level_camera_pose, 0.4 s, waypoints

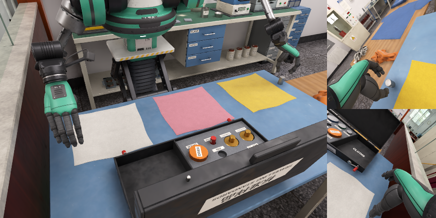R -251 417 453, 1 100 0, 41 0 -91, 96, tips 15 -12 123, 21 106 124, 4 106 125, -13 107 122, -28 104 102. L 594 470 927, 0 100 -1, -99 0 16, 41, tips 15 -19 124, 24 -75 126, 7 -75 125, -10 -41 66, -21 -39 59. Base. Camera 546, 0 61 79, 100 -1 0
R437604363501600500541500409096t500500500i500500500m500500500r500500500l500500500 L648617482500600499401500516041t500500500i500500500m500500500r500500500l500500500 B500500500

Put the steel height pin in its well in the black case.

R437604363500600500541500409096 L649624482500600499401500516034t500499501i500502499m500502500l500500501
